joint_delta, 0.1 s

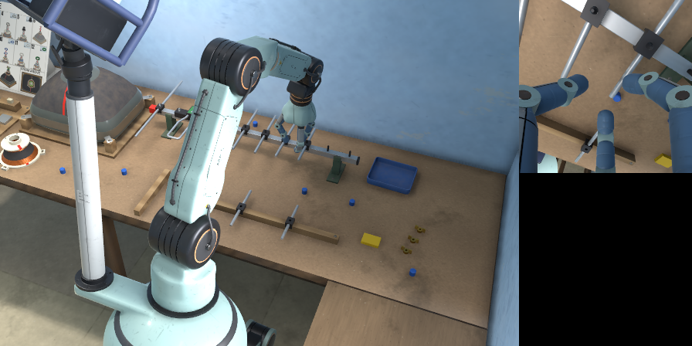R joints 11 16 96 7 55 75, 480 -75 853, 2 6 -100, 1 -100 -6, 39, tips 0 -27 146, 24 13 147, -24 14 147. Torso joints 110. Base. Camera -751 -471 1915, 68 28 -68, 38 -92 0

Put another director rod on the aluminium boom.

R490427619503461499499t500500499i500501500m500500500 B500500500
